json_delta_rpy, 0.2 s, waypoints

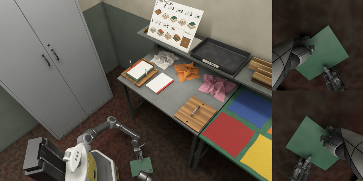R 527 46 97, 0 93 -38, -5 -38 -92, 23, tips 30 104 101, 28 158 101, 6 128 133, -19 159 102. L 528 87 97, -4 -92 -38, 2 -39 92, 23, tips 30 -105 101, 28 -159 99, 6 -128 133, -20 -160 100. Base. Camera 606 -621 2050, 2 65 -76, 97 -19 -14

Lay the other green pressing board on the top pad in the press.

{"right": {"position": {"x": 0.1, "y": 2.6, "z": 3.2}, "rotation": {"roll": 4.0, "pitch": 0.0, "yaw": -0.1}, "grip": 0.20, "thumb": {"thumb_x": -0.1, "thumb_y": -0.6, "thumb_z": 0.7}, "index": {"index_x": 0.3, "index_y": -3.6, "index_z": 4.3}, "middle": {"middle_x": 0.0, "middle_y": 0.6, "middle_z": -0.1}, "ring": {"ring_x": 0.6, "ring_y": -2.2, "ring_z": 2.7}}, "left": {"position": {"x": -0.9, "y": -3.3, "z": 3.2}, "rotation": {"roll": -4.5, "pitch": 0.2, "yaw": 0.0}, "grip": 0.20, "thumb": {"thumb_x": 0.3, "thumb_y": 0.5, "thumb_z": 0.0}, "index": {"index_x": 0.4, "index_y": 4.7, "index_z": 6.7}, "middle": {"middle_x": 0.0, "middle_y": -0.1, "middle_z": 0.0}, "ring": {"ring_x": 1.2, "ring_y": 7.4, "ring_z": 8.5}}, "base": {"forward": -0.3, "left": -0.3, "turn_left": -0.1}}
